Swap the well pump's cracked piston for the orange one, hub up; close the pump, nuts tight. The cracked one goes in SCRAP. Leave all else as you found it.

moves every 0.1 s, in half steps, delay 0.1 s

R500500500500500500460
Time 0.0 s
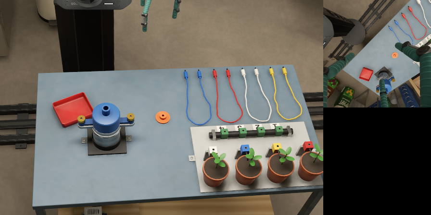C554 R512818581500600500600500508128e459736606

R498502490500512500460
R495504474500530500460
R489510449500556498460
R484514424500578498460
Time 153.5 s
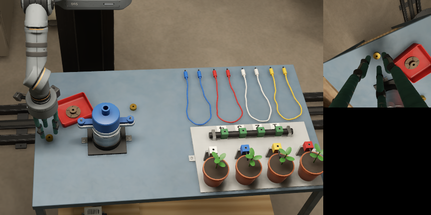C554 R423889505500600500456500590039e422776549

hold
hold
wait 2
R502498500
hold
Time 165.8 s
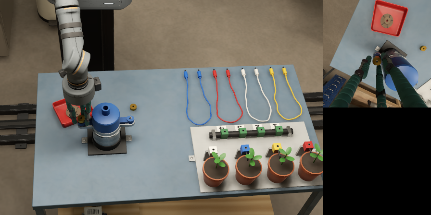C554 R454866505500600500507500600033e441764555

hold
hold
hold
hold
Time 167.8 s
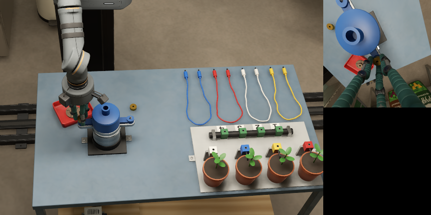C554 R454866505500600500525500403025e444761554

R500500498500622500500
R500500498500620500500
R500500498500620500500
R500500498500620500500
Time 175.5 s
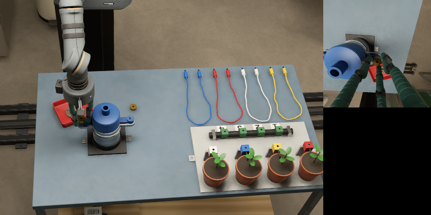C554 R454867505500600500449500414035e446761553

R500500500500384500500
R500500500500384500500
R500500500500384500500
R500500500500384500500
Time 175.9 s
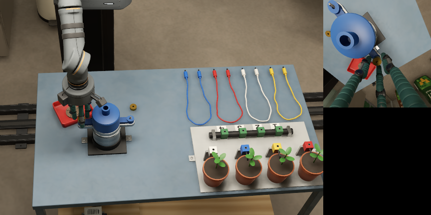C554 R454867505499600500532500405035e444761554

R500500500500382500500
R500500500500384500500
R500500500500384500500
R500500500500384500500
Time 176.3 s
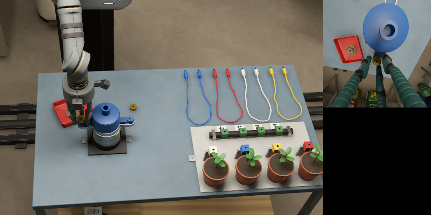C554 R454867505500600500589500454035e443762554

R500500500500386500500
R500500500500384500500
R500500500500384502500
R500500500500384502500
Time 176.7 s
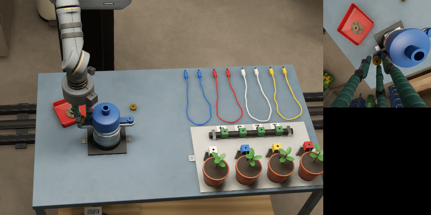C554 R454866505500600499588500547035e442763554

R500500500500384500500
R500500500500386500500
R500500500500386500500
R500500500500412500484
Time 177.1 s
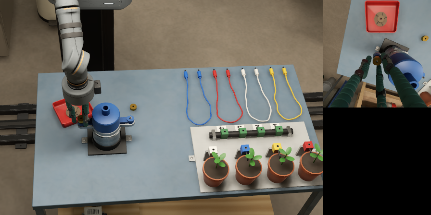C554 R454867505500600500521500598035e441763554

R500500500500456502500
hold
hold
hold
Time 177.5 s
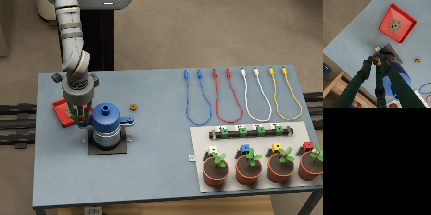C554 R453867505499600500480500598026e441764554

hold
hold
R502500500500500498492
R502500500500526498500
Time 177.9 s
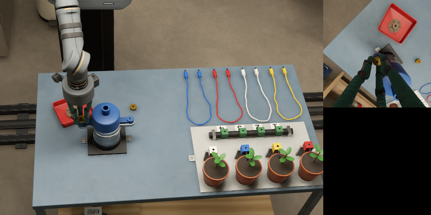C554 R453867505499600500481500598025e441764554

R502500500500574500500e496504503
R502500500500608498500
R502500500500620498500
R502500500500622498500
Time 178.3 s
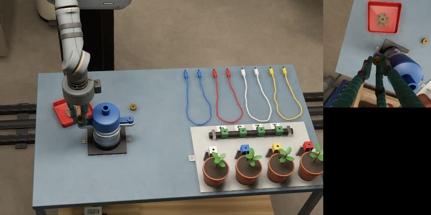C554 R453867505499600500538500593025e441764555

R502500500500622498500
R502500500500620498500
R502500498500620498500
R502500498500622498500
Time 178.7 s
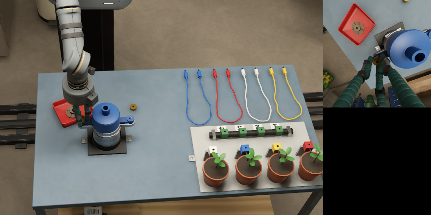C554 R454867505499600500596501528025e442763554

R502500498500620498500
R502500498498620498500
R500500498498620498500
R500500498498620498500
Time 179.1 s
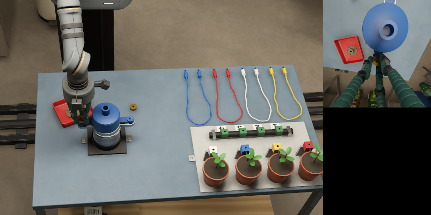C554 R454867505500600500581501442025e443762554

R500500498500620500500
R500500498500620500500
R500500498500620500500
R500500498500622500500
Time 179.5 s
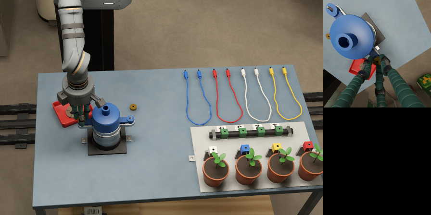C554 R454867505500600500506500400025e445761553

R500500498500620500500
R500500500500620500500
R498500500500622500500e500498502
R498500500500594500500
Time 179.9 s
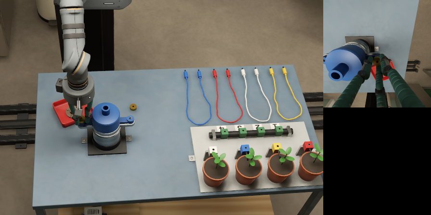C554 R454867505500600500433500425025e447761553

R498500500500548500500
R500500500500518500500
hold
hold
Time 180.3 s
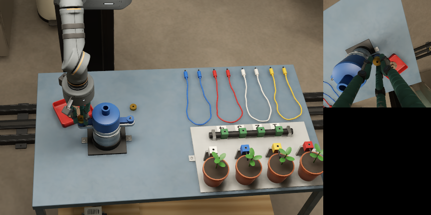C554 R454867505500600500409500459025e446761553

R500500500500502500510
R500500500500502500500
hold
hold
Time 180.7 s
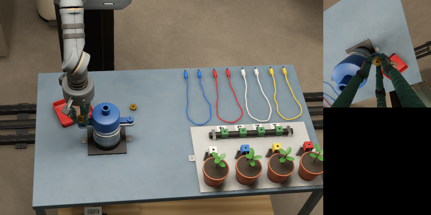C554 R454867505500600500408500460033e446761553

hold
hold
R500496500
R500488500
R500476500500488500500
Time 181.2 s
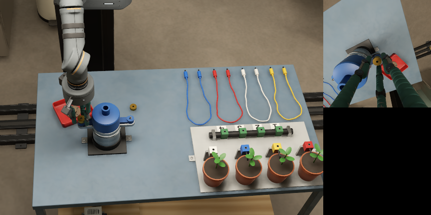C554 R454866505500600500408500460035e446760553

R500464500500468500500
R503448504500442500505
R507432507500416500500
R519426517500400500500
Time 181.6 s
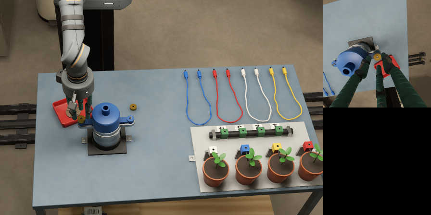C554 R454857505500600500425500434038e446757556

R534428530500394500500
R551448546500394502500
R568472561500396502500
R580498571502394502500
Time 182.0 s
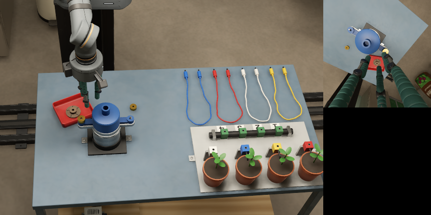C554 R461844511500600499484499401040e447750565

R580520573502396500500
R578540569502396500500
R573556566502396500500
R568568561502396500500
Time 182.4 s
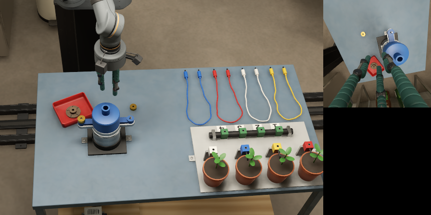C554 R479849527499600499566500425040e454747573

R563578556502396500500
R553586547500396500500
R546594540500396498500e544540484
R534598532502396498500e540552476
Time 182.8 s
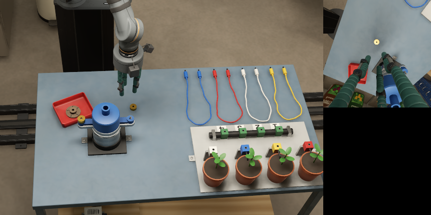C554 R492867539499600500600501494040e465751573

R525600524502396500500
R515584514500408498500
R507562505500428498500
R500536500500454498500
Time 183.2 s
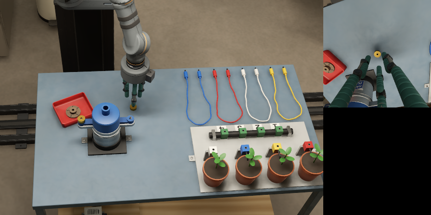C554 R497886543499600500579501561040e474762568

R500514500500480498500
hold
hold
hold
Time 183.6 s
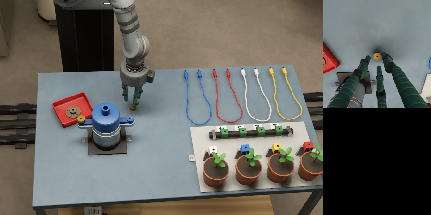C554 R497889544500600500570500572040e476765566

R500514498
R502528498
R502538500
R502540500
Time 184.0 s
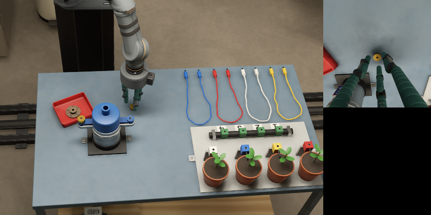C554 R497893543500600500570500572040e477767565

R498534500
R498524500
R500512500
hold
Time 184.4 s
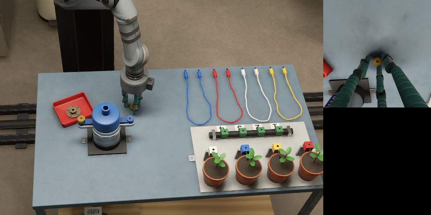C554 R497900543500600500570500572040e479773562

hold
R500498500500500500479
hold
R500500500
hold
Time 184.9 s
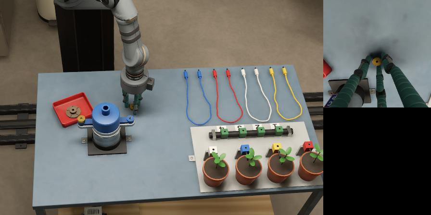C554 R497899543500600500570500572034e479773562

hold
hold
hold
R500500500500500500492
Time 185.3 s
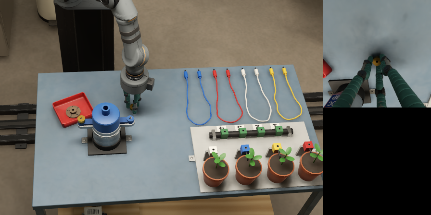C554 R497900543500600500570500572025e479773562

hold
hold
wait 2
R500492500
R500484500
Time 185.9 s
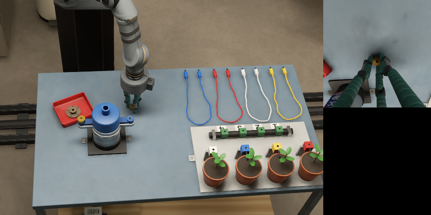C554 R497900543500600500570500572025e479773562

R500472500
R500464500500496500500
R500450498500480500500
R499438492500458502500
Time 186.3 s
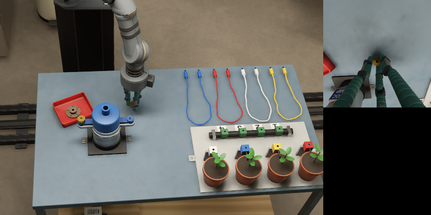C554 R498894543500600500569500572025e477769564

R498424480500434502500
R500414467500414500500
R498412456500404500500
R496416446500402502500
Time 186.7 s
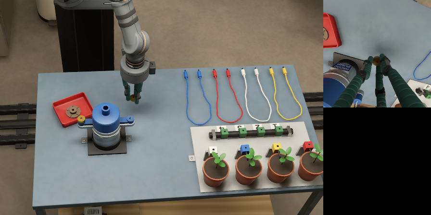C554 R497878539500600500530500595025e471760568

R496424434500402502500
R497434425500404502500
R498446419498404500500
R497460417498402500500
